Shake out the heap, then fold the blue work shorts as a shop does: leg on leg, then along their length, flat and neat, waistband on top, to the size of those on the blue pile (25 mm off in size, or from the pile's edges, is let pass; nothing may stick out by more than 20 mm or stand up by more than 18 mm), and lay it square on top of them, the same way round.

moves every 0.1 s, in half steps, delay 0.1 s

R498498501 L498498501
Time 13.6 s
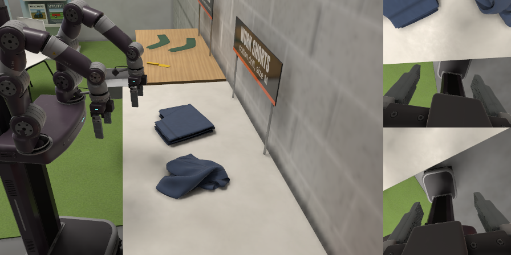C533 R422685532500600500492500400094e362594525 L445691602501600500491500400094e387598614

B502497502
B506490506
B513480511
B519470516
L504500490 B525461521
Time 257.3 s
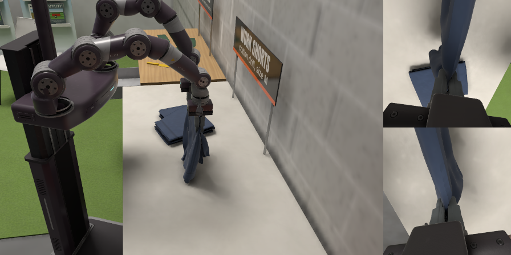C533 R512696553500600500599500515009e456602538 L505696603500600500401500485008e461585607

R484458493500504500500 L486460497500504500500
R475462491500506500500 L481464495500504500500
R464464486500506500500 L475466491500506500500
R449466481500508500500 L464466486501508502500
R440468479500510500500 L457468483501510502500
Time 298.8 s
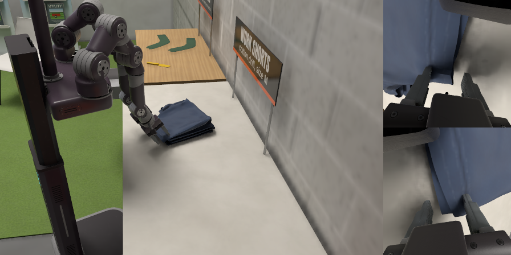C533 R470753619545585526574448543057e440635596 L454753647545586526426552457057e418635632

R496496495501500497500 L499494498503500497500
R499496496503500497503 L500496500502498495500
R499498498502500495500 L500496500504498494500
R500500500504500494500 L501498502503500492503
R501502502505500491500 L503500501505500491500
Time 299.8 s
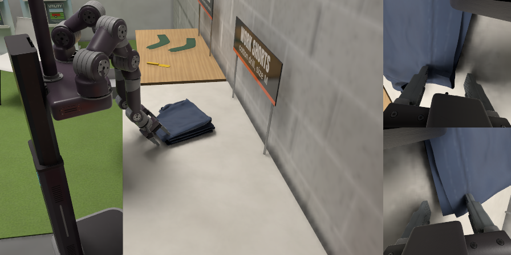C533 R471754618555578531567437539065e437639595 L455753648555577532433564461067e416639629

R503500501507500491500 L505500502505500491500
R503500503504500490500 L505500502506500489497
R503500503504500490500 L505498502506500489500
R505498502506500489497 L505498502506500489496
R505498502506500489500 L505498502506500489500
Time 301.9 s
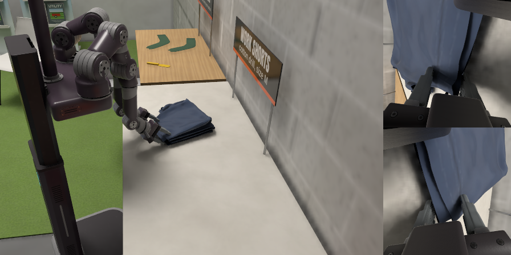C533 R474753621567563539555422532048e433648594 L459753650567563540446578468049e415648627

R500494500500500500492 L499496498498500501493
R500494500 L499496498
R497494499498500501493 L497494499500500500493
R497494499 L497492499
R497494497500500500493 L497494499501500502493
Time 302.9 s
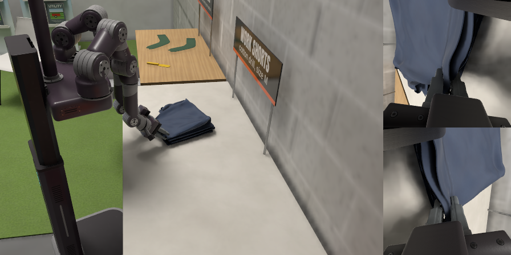C533 R474750621566564539556423532017e434644594 L459750650566564539445577468017e415645627

R497492499500500500493 L497492499500500500494
R497494499 L497494499
R497494499 L497496499
L497496497
R497496499 L497496497500500500497
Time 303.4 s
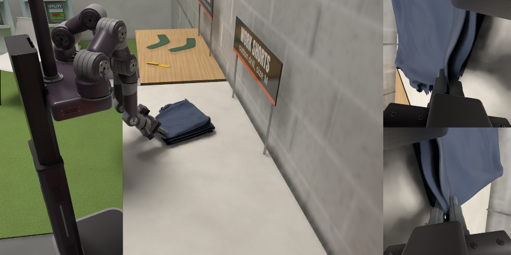C533 R474749621566564539555423532013e434643594 L459749650566564539445577468008e415643627

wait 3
L497498499
R497496499
hold
L497498499
R499500498
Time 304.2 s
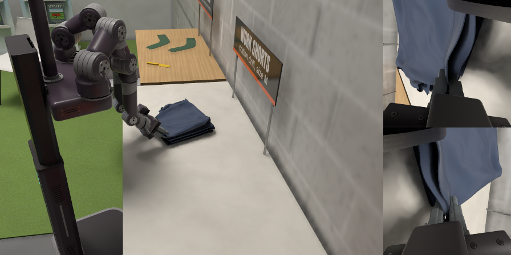C533 R474748621566564539555423532013e434642594 L458749650566564539445577468008e415643627

hold
hold
R500492500498500501500 L500492500
R503484501499500503500 L501484502499500503500
R505478502497500503500 L503476503497500503500
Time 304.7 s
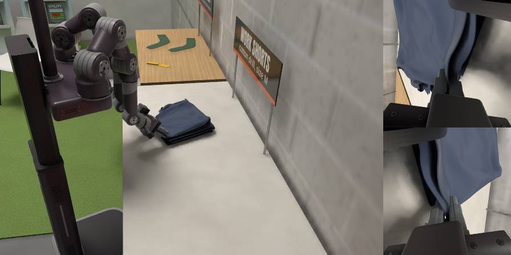C533 R474747621566565539556424533013e434642594 L458748650566564539445577468008e415642627

R509474505497502503500 L506474504498500505500
R509468507498502505500 L509470505496500506500
R509466505496500506500 L509466505496500506500
R511466506496500506500 L509464505496500506500
R512464508496500506500 L509464505496500506500
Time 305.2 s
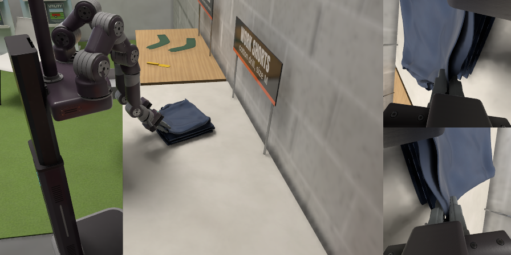C533 R477740622563569537559427535013e436633594 L460740651563569537441573466008e416633629

R514464507496500506500 L511464506496500506500
R514464507496500506500 L512462508498500505500
R514464507498502505500 L514462507498500505500
R514464509498502505500 L514464507496500506500
R514462509496500506500 L514462509496500506500
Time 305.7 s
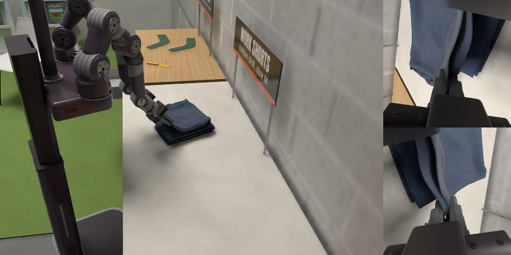C533 R481731624559573534563432536013e439622593 L464731653559573534437568464008e416622632

R517460510496500506500 L515460511496500506500
R519458510496500506500 L517460510496500506500
R520460511496500506500 L519460510496500506500
R520458513496500506500 L522458511498500505500
R520458513496502506500 L520458513497500508500
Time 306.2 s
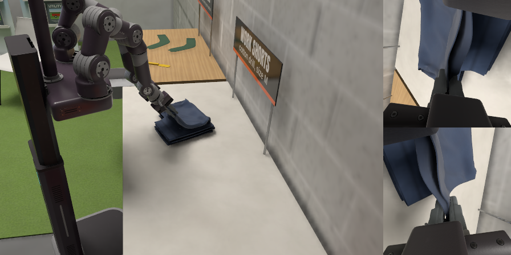C533 R486721627555577532567437539013e441611591 L469721656555577531433563461008e416611635

R520460511496500506500 L522460513497500508500
R522462513496500506500 L522460513496500506500
R522464513497500508500e521464509 L520462513496498506500e499480509
R520464513 L522464513498498505500
R522466513498500505500 L522466513498500505500
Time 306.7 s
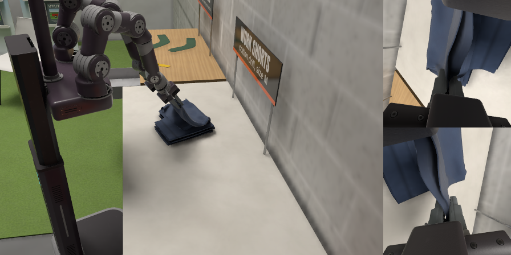C533 R492711631550581529570442541013e445602591 L475711660550581529430558459008e416602638

R525466514496500506500 L523468514496500506500
R528464515496500506500 L528464515496500506500
R528466517496500506500 L528464517496500506500
R529466519498502505500 L529466519496500506500
R529468519498502505500 L529468519496500506500
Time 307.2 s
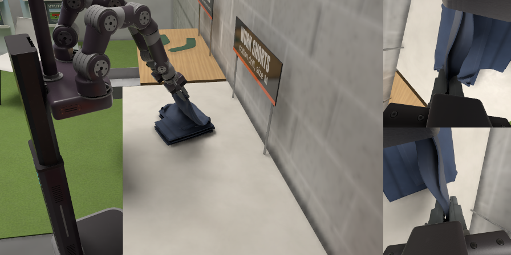C533 R499702635546585527573447543013e450594593 L482702664546585526427553457008e420594641

R530470516498500505500 L528470517498500505500
R530470516496500506500 L528470517498500505500
R526472516 L525472514498500505500
R520476513499500503500 L522476513
R517478510498500501500 L517480510499500503500
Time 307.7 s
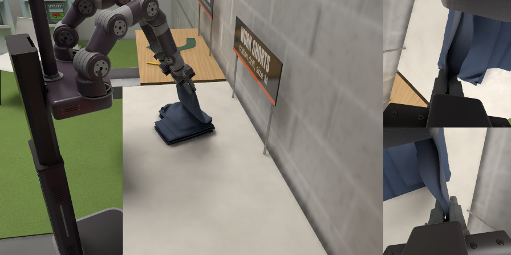C533 R507695639542588524576452544013e457586598 L490695668542588524424548456008e428586645

R511484506498500501500 L511484506
hold
L500494500
R499496498
hold
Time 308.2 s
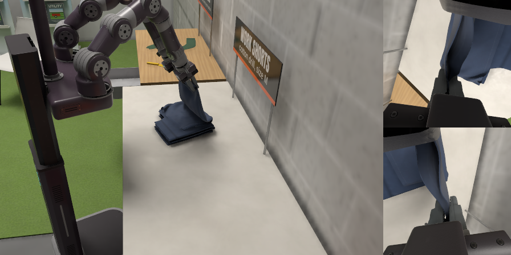C533 R509693641541588523576453544013e459584599 L492693670541588524424547456008e431584647

hold
hold
hold
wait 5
R497490499501500502500 L497490499498500501500
R497482499 L497480499
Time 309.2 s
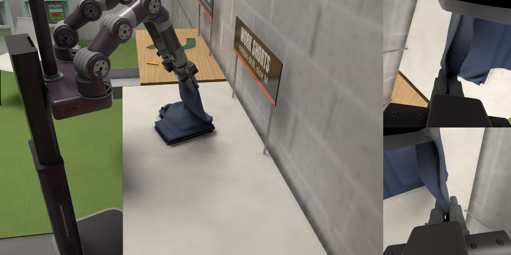C533 R509693641541588523576453544013e459584599 L493693670541588524424547456008e431584647

R497474497 L495474498499500503500
R497468497498500501500 L495468498
R497462497499500503500 L495462498499500503500
R497460497499500503500 L496460500499500503500
R497456497499500503500 L495458498499500503500
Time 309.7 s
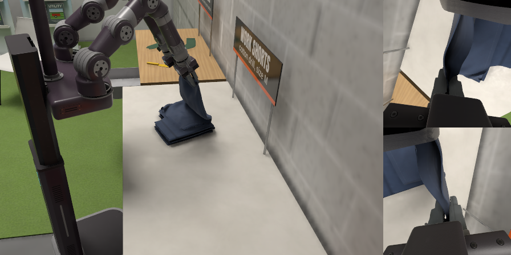C533 R509686641539589523577454545013e458579597 L493686670539589523423545455008e428579646

R497456497497500503500 L495456498499500503500
R497454497 L497454497499500503500
R495456498499500503500 L497456497497500503500
R496458500499500503500 L497456497
R497458499499500503500 L497458499499500503500
